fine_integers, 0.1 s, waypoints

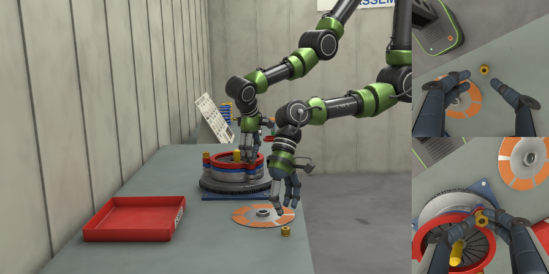R 524 95 128, 3 8 -100, 41 91 8, 10, tips 0 -14 144, 12 13 145, -12 13 146. L 428 421 79, -4 -8 -100, 51 86 -9, 35, tips 0 27 145, 12 -25 147, -12 -25 146. Base. Camera 461 1613 519, 13 -97 -20, -99 -12 -6
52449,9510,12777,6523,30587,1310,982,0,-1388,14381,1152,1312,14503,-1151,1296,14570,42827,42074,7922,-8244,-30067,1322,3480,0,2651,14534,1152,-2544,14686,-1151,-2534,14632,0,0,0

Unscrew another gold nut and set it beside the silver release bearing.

52528,9508,12852,-4092,31206,1196,0,0,1580,12615,1152,-846,13436,-1152,-1067,13390,42837,42086,7905,-8055,-30113,1297,3375,0,2661,14531,1152,-2533,14692,-1151,-2506,14628,-5,18,10
